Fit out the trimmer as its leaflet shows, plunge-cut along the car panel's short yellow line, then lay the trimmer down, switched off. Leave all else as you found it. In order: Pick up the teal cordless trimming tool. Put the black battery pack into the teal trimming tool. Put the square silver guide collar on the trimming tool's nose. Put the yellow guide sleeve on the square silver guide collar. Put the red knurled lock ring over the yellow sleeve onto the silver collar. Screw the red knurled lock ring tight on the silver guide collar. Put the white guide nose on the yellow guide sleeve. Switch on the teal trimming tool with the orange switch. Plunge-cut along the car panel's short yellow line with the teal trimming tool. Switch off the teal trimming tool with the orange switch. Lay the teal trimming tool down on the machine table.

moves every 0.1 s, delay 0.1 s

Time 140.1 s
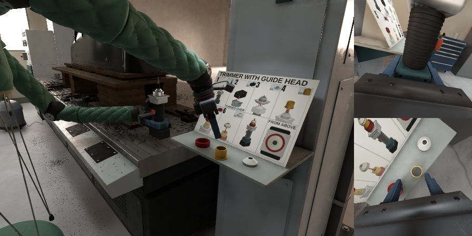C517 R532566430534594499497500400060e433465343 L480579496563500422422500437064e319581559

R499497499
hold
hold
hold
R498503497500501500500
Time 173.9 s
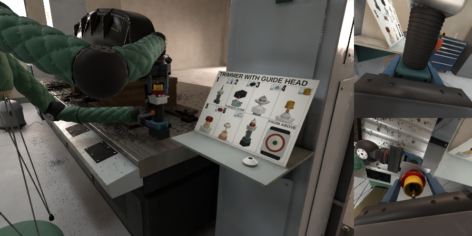C517 R476544501500600499596500474067e451506379 L480580496563500422422500437064e319581559

R498498500500444500500
R499498500500444500500
R499498500500445500500
R498498500499444500500
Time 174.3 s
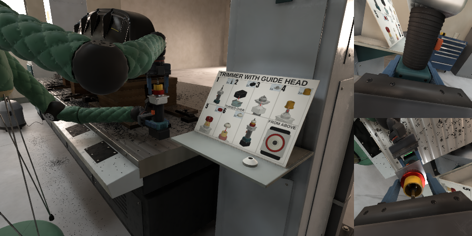C517 R476544502501600500585500553067e452504379 L480580496563500422422500437064e319581559

R498497500499444500500
R498497500500445500500
R498498500500445501500
R498498500500445500500
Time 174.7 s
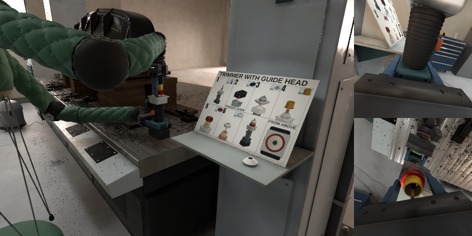C517 R476544501501600500517500599067e452501378 L480580496563500422422500437064e319581559

R499498500500444500500
R498498500499446500500
R498498500499445500500
R498498500500445500500
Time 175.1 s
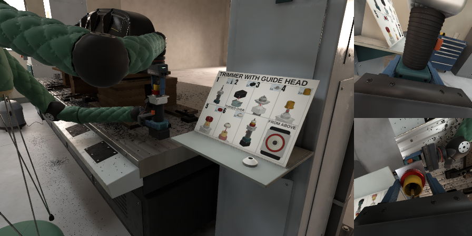C517 R476544501501600499432501573067e453499378 L480580496563500422422500437064e319581559

R499498500500459500500
R499497500500481500500
hold
R498498500500500500460
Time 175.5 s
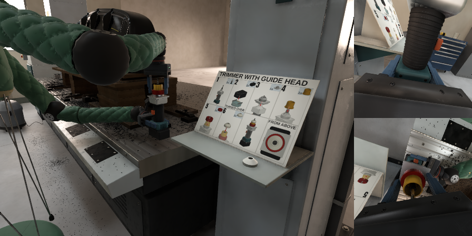C517 R476544501501600500406501534067e453499378 L480580496563500422422500437064e319581559

R498498500500500500460
R498498500500500500460
R498498500500500500460
R498498500500501500490
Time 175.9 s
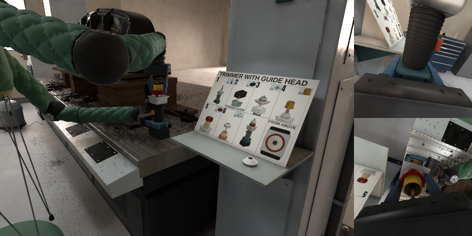C517 R476544501500600500406500533057e453499378 L480580496563500422422500437064e319581559

R498498500500515499490
R498498500500536499490
R499498500500550500500
R499498500500555500500
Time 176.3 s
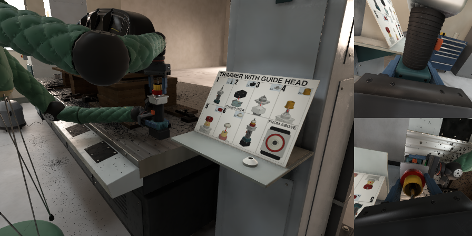C517 R476544501500600500423501564057e453500378 L480580496563500422422500437064e319581559

R498498500500555499500
R498498500500555499500
R498498500500555499500
R498498500500555499500
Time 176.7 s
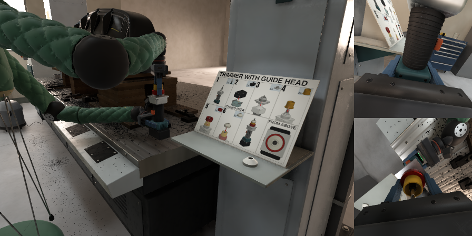C517 R476544501500600500485500599057e452501378 L480580496563500422422500437064e319581559

R498498500500555499500
R499499500500556499500
R499498500500555499500
R499498500500555499500
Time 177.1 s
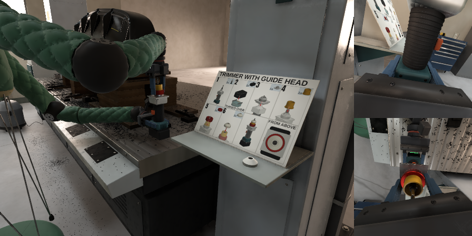C517 R476544501500600499562500578057e452503379 L480580496563500422422500437064e319581559

R498498500501556499500
R498498500501556499500
R498498501500556499500
R499498501500555499500
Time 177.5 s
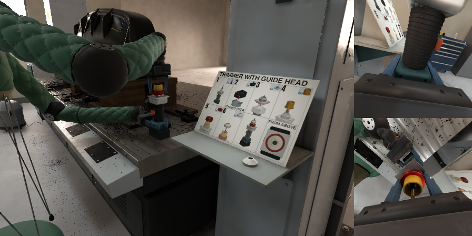C517 R476544501500600500600500507057e451506379 L480580496563500422422500437064e319581559

R499498501500556499500
R499498500500555499500
R498498500500555498500
R498498500500556499500
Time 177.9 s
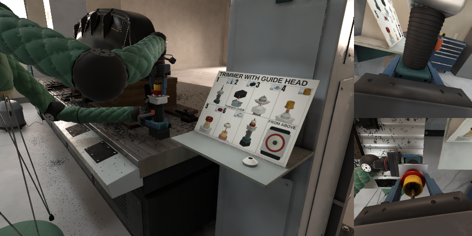C517 R476544502499600500573501432057e451509380 L480580496563499422422499437064e319581559

R499498500500555499500
R499498500500554499500
R499499500499555499500
R498498500500555500500e499509506
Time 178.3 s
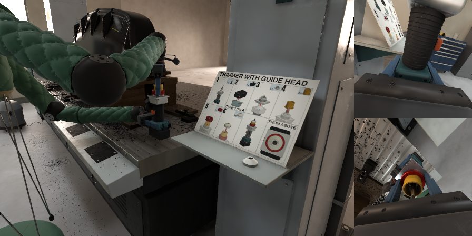C517 R476545501500600501498501400057e450512380 L480580496563500422422499437064e319581559

R498498500500556500500
R498498500500556500500
R498498500500556500500
R499498500500555500500
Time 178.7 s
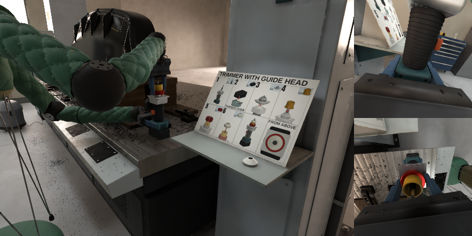C517 R476545501501600500425500434057e449515381 L480580496563500422422500437064e319581559

R499498500500540500500
R498498500500518500500
R498498500
hold
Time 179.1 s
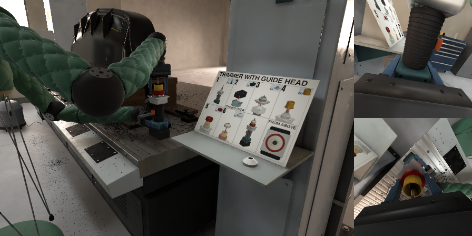C517 R476545501500600500401500485057e448519382 L480580496563500422422500437064e319581559

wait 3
R498499500
hold
hold
R498498500500500500514
R498498500500500500510
hold
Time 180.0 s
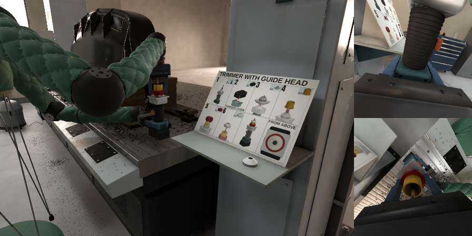C517 R476545501500600500401500485057e448519382 L480580496563500422422500437064e319581559

hold
hold
R498498500500486499500
R498498500500464499500
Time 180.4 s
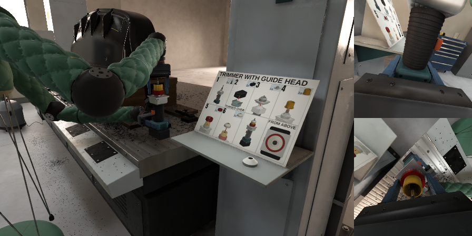C517 R476545501500600500402500483067e448519382 L480580496563500422422500437064e319581559

R498497500500449500500
R498497501500445500500
R498498501500444500500
R499498500500445500500
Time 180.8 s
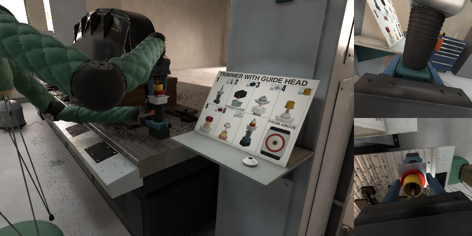C517 R475545502501600500439500421067e449515381 L480580496563500422422500437064e319581559

R499498500500444500500
R498498500500444500500
R498497500500446500500
R498498500500444500500
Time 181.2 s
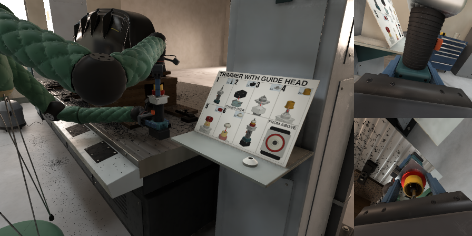C517 R475545502500600500527500404067e450510380 L480580496563500422422500437064e319581559

R498498500500444500500
R498498500500445500500
R498498500500445500500
R498498500500445500500
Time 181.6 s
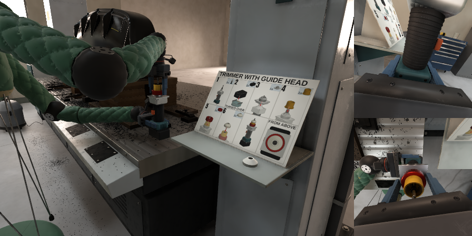C517 R475545502500600500590500455067e451507379 L480580496563500422422500437064e319581559

R499497500501445500500
R499497500500444501500
R498498500500445500500
R498498500500445500500
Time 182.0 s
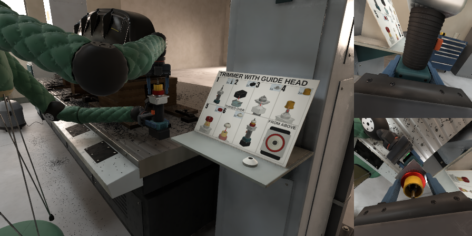C517 R475545502499600500597501525067e452505379 L480580496563500422422500437064e319581559

R498498499500444500500
R498498500500445500500
R499498500500444500500
R499498500500445500500
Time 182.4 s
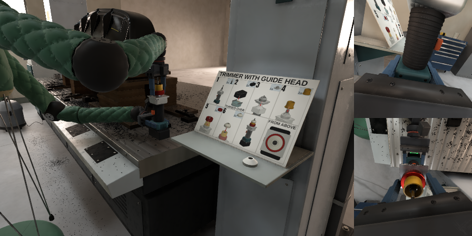C517 R475545501500600500546501589067e452503379 L480580496563500422422500437064e319581559

R498498500500446500500
R498498500500445500500
R498498500500445500500
R498497500500445500500
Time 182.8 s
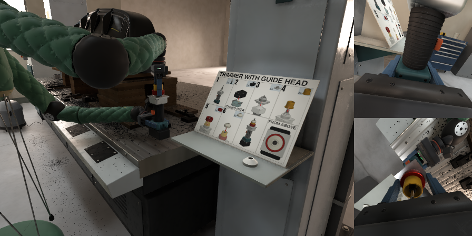C517 R476545501500600499466501594067e452501378 L480580496563500422422500437064e319581559

R498497500500445500500
R498498500500445500500
R499498500500460500500
R499498500500482500500
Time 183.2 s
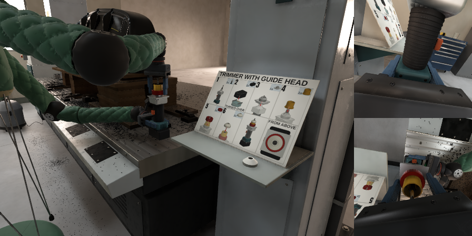C517 R475545501500600500409500541067e453499378 L480580496563500422422500437064e319581559

hold
R498498500500500499460
R498497500500500499460
R498498500500500500460
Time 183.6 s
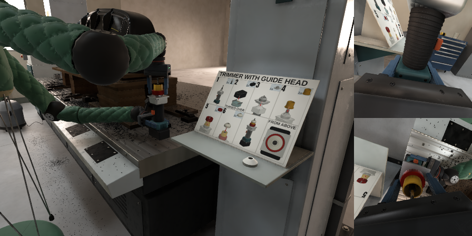C517 R476545501501600500406501533067e453499378 L480580496563500422422500437064e319581559

R498498501500500500460
R498498501500500500490
R498498500500515500490
R498498500500537500490
